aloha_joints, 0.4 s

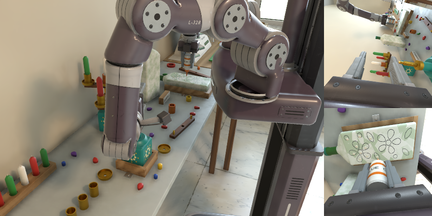R joints 59 47 7 114 0 12 -137, 244 -499 146, 0 -1 -100, -98 21 0, 35. L joints 34 55 17 102 -124 -93 95, 355 166 292, 0 -100 0, 0 0 -100, 55. Torso joints 808. Base. Camera 211 874 659, 10 -87 -49, -99 -12 2
[0.598, 0.957, 0.300, 1.774, -2.171, -1.631, 1.658, 0.59, 1.037, 0.819, 0.115, 1.986, 0.002, 0.214, -2.399, 0.38, 0.808, 0.000, 0.000, 0.000]

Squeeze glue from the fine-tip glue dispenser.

[0.597, 0.955, 0.301, 1.776, -2.171, -1.630, 1.657, 0.59, 1.088, 0.846, 0.121, 1.964, 0.008, 0.203, -2.456, 0.29, 0.808, 0.000, 0.000, 0.000]
